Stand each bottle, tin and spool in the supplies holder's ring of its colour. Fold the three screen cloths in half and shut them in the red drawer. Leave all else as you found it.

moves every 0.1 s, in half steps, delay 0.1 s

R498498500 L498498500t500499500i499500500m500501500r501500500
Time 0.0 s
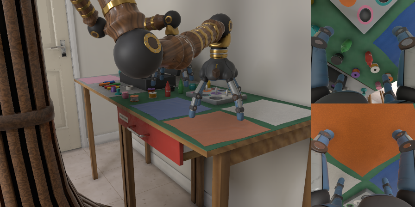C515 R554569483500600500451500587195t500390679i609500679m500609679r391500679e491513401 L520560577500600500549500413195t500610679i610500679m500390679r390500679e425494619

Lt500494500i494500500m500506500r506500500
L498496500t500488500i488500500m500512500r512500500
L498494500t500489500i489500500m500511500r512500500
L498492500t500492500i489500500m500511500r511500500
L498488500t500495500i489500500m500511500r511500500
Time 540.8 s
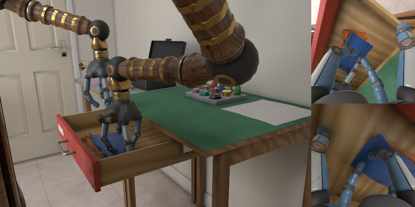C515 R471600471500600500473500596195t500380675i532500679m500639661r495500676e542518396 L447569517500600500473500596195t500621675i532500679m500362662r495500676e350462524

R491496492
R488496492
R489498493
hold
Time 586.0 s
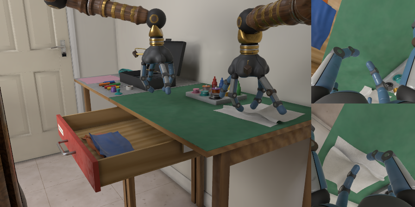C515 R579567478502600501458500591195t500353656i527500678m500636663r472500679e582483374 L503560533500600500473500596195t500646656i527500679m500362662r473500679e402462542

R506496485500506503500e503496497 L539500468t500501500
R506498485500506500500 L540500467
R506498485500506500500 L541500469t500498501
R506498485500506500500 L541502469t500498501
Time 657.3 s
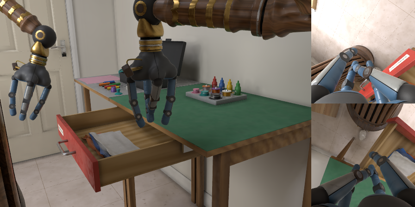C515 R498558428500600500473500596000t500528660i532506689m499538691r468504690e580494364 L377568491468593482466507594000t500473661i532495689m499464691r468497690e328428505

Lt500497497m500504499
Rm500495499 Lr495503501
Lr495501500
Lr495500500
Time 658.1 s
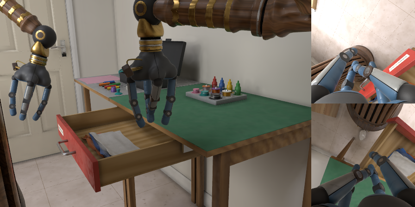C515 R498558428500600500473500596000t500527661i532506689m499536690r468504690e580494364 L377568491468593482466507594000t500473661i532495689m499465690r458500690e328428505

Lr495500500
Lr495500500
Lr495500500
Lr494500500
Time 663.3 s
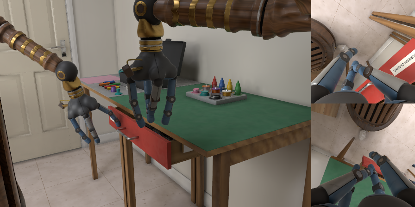C515 R498558428500600500473500596000t500527661i532506689m499536691r468504690e580494363 L434603516526596514467495594000t500473661i532495689m499465690r394502679e334471508

Rm500497499 L515504506503500495500r492493497
L508500501r495496499
L504498499r498501500
Rm500498500 Lr500506501
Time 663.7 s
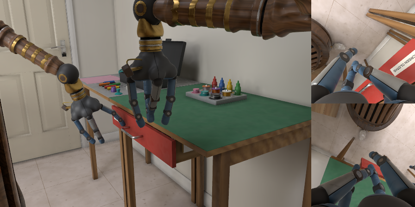C515 R498558428500600500473500596000t500527661i532506689m499535690r468504690e580494364 L437604518530594516466494594000t500473661i532495689m499465690r391495679e333475506

Lr499508501
Rm500497500 Lr498508500
Rm500496499 L502500499r495508498
Rt500504497m500496499 L506498501r492506496
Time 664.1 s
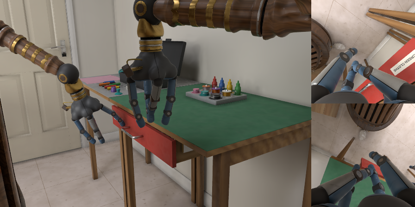C515 R498558428500600500473500596000t500527661i532506689m499537691r468504690e580494364 L438604518530594516467494594000t500473661i532495689m499465690r393501681e334475506

Rm500497499 L508498504r493503496
Rt500502498m500497499 L509498505r493499497
Rt500500499 L509498505r491495496
Rt500500499m500498499 L511498504r490492496
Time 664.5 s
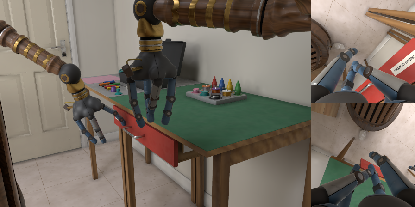C515 R498558428500600500473500596000t500528660i532506689m499536690r468504690e580494364 L439604519530594516467494594000t500473661i532495689m499465690r392504679e335475507

L511498501r489492495
Rt500504496 L511498501r491493496
Rt500505495 L510498502r493498497
L510496502r497503499
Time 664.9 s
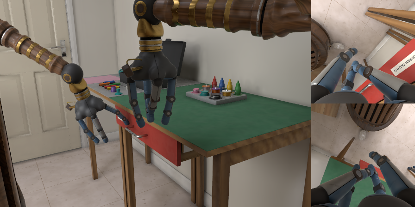C515 R498558428500600500473500596000t500529659i532506689m499536690r468504690e580494364 L441604520530594516466494594000t500473661i532495689m499465690r388495677e336476509

Rt500501500 L511498504r500508501
Rt500503497 L509498505r502508502
Rt500501499 L507498505r503508502
Rt500501500 L507498505r501508501
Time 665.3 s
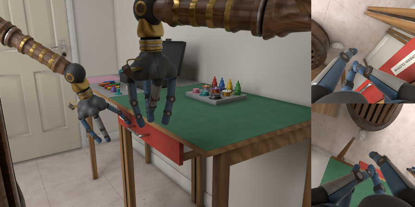C515 R498558428500600500473500596000t500530659i532506689m499536690r468504690e580494364 L443604521530594516467494594000t500473661i532495689m499465690r391500679e338476510

Rt500501499 L508498504r497506499
Rt500501499 L509498505r492502496
L509500505r493498497
L497500497500500500500r492495497
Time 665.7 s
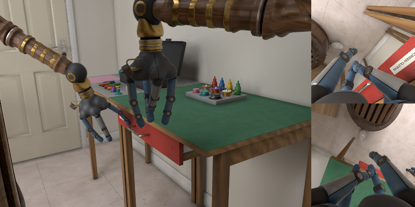C515 R498558428500600500473500596000t500530659i532506689m499537690r468504690e580494364 L445604522531594516467494594000t500473661i532495689m499465690r400503682e339477511

Lr488493496
Lr488493495
Lr488495495
Lr488498495
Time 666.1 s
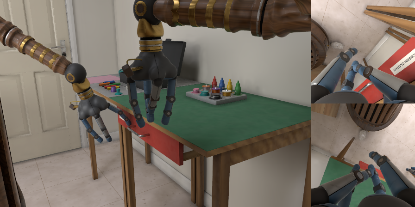C515 R498558428500600500473500596000t500529659i532506689m499537690r468504690e580494364 L444604522531594516467494594000t500473661i532495689m499465690r395496680e339477510

Lr488503495
L499496498501500502500t500499499r535503511
L492494496r599501502
L478492489r588500503
L463490481t500499499r538499499
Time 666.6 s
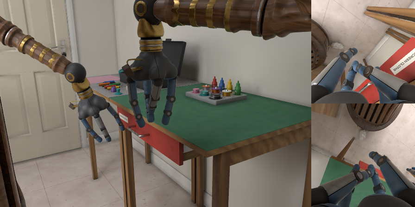C515 R498558428500600500473500596000t500529659i532506689m499537690r468504690e580494363 L444604522530594517467494594000t500474662i532495689m499465690r428498691e338476510

L453484474498500501500r502499500
L446476472t500499500r492499502
L446468475497500505500t500498499
L449458482493500511500
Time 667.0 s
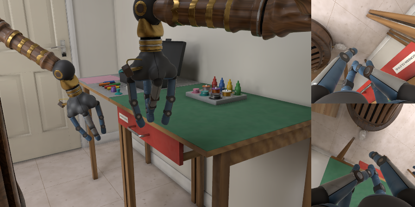C515 R498558428500600500473500596000t500529659i532506689m499537690r468504690e580494364 L432600517529594516467494594000t500474662i532495689m499466690r469496690e331470506

L457448489491500515500t500496497r499500500e506422526
L466442497490500516500e519416536
L471436503490500516500t500497497e531404544
Re500498503 L475434505490500516500e541398547
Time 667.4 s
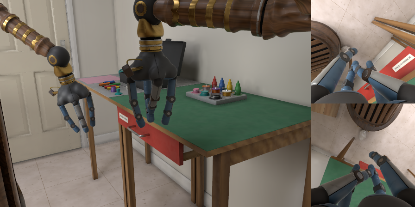C515 R498558428500600500473500596000t500529659i532506689m499537690r468504690e580494363 L424590515520597512467496594000t500473661i532495689m499465690r469496690e330454509

L479432507490500516500e547396544
L479432507490500516500e553396539
L479434507491500515500m500503499
L482440507493500514500t500498498
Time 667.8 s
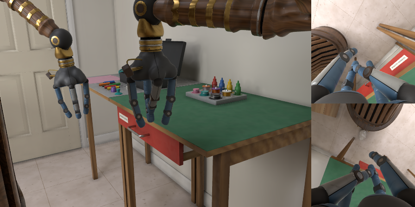C515 R498558428500600500473500596000t500529659i532506689m499537690r468504690e580494364 L417574517507600505467498594000t500473661i532495689m499465690r468496690e338432516

L485450504493500514500m500502500
L490466503495500509500e525462508
L496480501t500499499m500502500e504486499
L496490498498500501500m500504499e502496499
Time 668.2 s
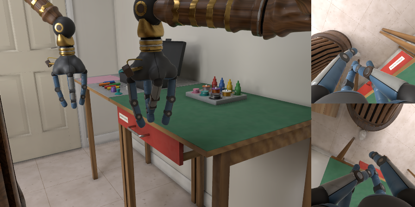C515 R498558428500600500473500596000t500529659i532506689m499537690r468504690e580494364 L415565518500600501467499594000t500473661i532495689m499464691r468496690e345417518

Lt500499499e504500502
Lt500499499
hold
Lt500499499
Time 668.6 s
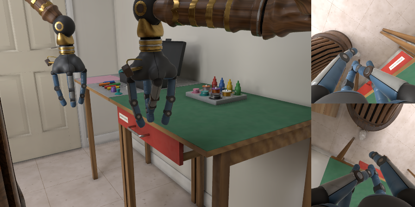C515 R498558428500600500473500596000t500529659i532506689m499537690r468504690e580494364 L414564518499600500467499594000t500474662i532495689m499465690r468496690e345416518

hold
Lt500496497
Lt500496496
Lt500498498
Lt500498498
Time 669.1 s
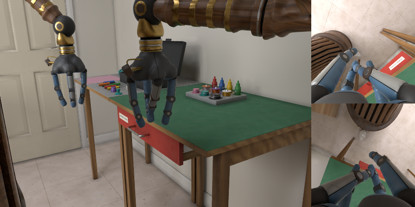C515 R498558428500600500473500596000t500529659i532506689m499537690r468504690e580494364 L414564518499600500467499594000t500473661i532495689m499465690r468496690e345416518

Lt500500499
Lm500502499
Lt500500499
Lt500498498
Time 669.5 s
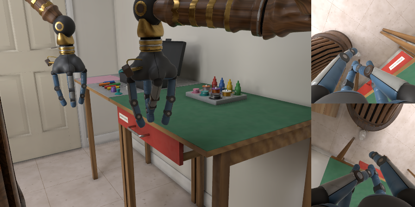C515 R498558428500600500473500596000t500529659i532506689m499537690r468504690e580494364 L414564518499600500467499594000t500474661i532495689m499465690r468496690e345416518

Lm500502500
Lt500497498
hold
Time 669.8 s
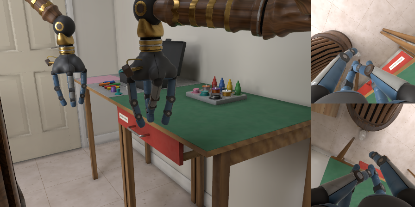C515 R498558428500600500473500596000t500529659i532506689m499537690r468504690e580494364 L414564518499600500467499594000t500474661i532495689m499466690r468496690e345416518

hold
Lt500499500
Lt500499499
Lt500498498
Lt500497497
Lt500499499
Lt500499499
hold
hold
hold
Lt500499499
done
